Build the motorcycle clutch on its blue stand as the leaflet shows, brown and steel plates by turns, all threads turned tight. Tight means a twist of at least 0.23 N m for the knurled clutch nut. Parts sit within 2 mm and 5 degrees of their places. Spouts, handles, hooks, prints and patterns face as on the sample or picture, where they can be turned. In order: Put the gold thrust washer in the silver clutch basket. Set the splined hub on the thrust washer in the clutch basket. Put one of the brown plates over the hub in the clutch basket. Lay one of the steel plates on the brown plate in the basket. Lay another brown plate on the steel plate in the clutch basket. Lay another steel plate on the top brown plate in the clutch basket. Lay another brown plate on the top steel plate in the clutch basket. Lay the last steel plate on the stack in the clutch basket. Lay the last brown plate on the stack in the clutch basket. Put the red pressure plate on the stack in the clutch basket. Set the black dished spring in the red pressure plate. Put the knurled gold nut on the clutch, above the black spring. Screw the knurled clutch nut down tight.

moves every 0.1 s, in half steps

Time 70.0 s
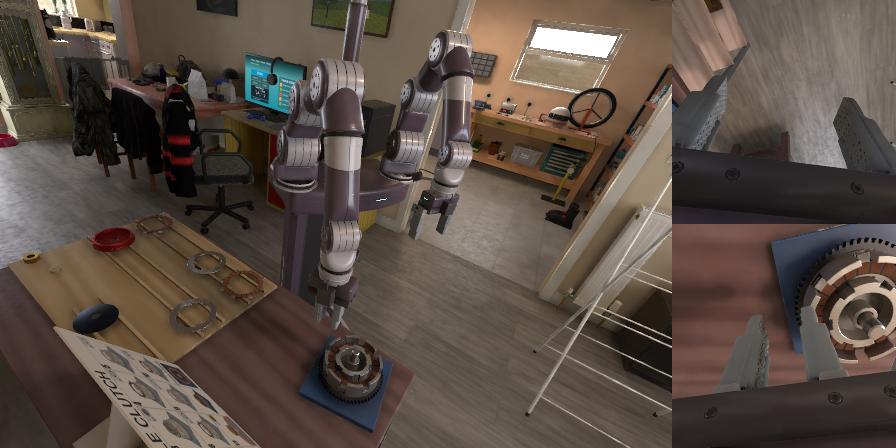C530 R511637376503600497591496458030e500517407 L580608435500600500589500545094e572496479

R412508565502502500500
R414510565502502502500
R414510567
R412510567502502502500
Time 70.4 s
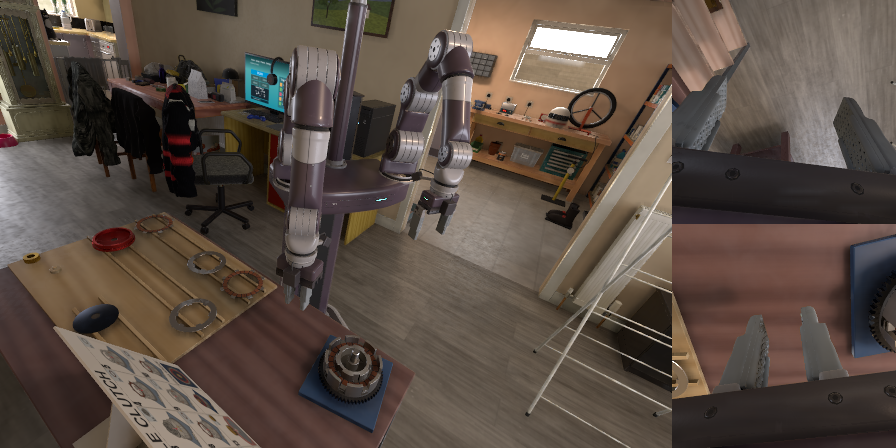C530 R492639390503600498590497457030e489515410 L579608435500600500589500545094e572496479

R412510567
R414510567500502502500
R420510565
R425510560500502502500
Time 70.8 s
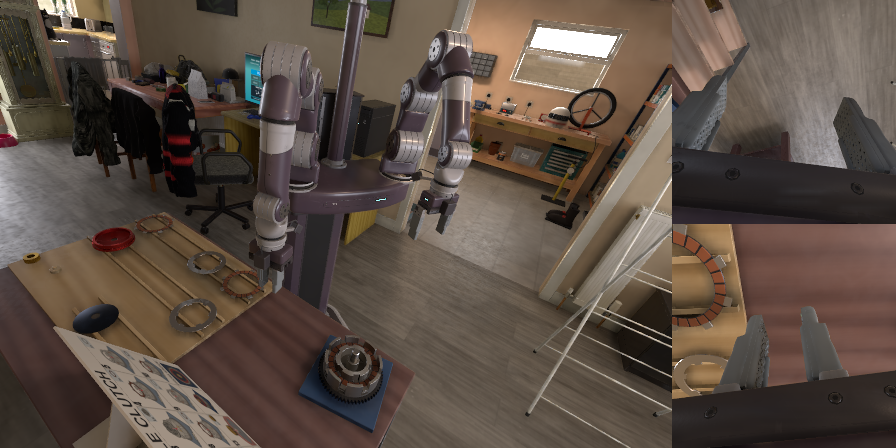C530 R474641404503600498590497456030e476516420 L579607435500600500589500545094e572496479

R431510556
R435510554502502504500
R437508550
R439508548
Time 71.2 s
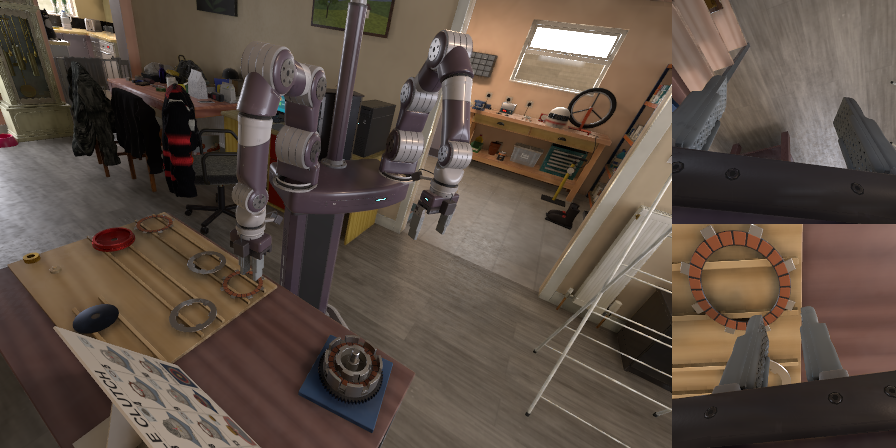C530 R460643415502600499589497455030e466517429 L579607435500600500589500545094e572496479

R443508547500502502500
R445508547
R442508545
R442510545
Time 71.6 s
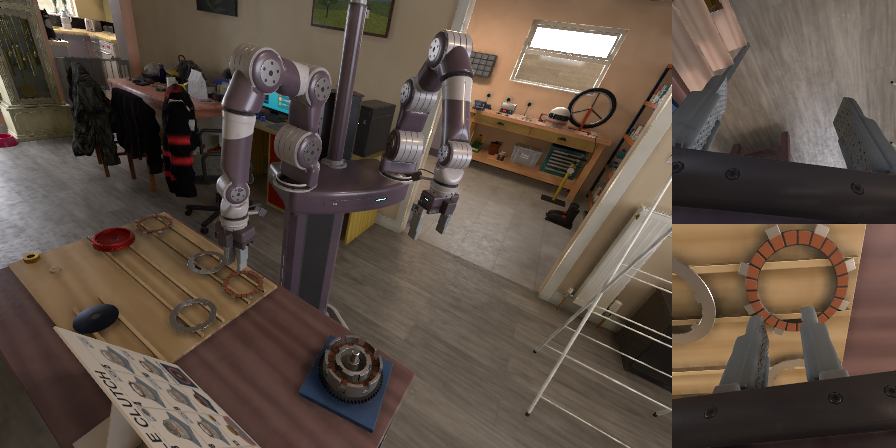C530 R448644424502600498589497454030e458519437 L579607435500600500589500545094e572496479

R443514547
R442516545500502502500
R444524543
R452530539
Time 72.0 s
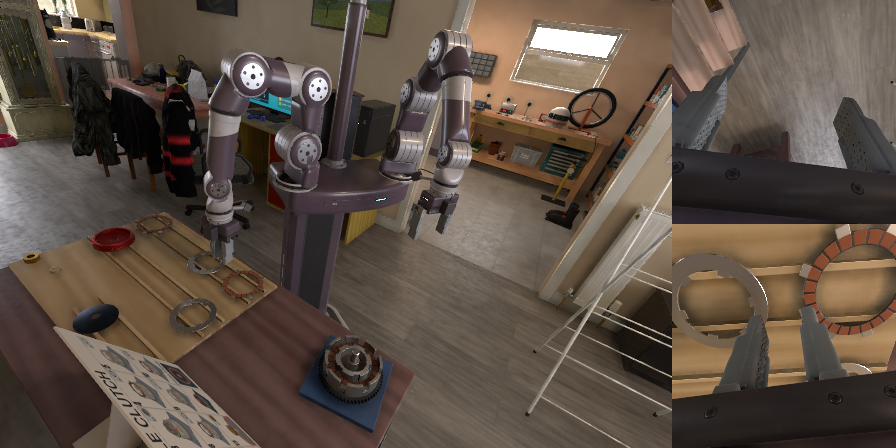C530 R436648433502600497588497453030e450523444 L579607435500600500589500545094e572496479

R471532526
R489528511
R498516502
hold
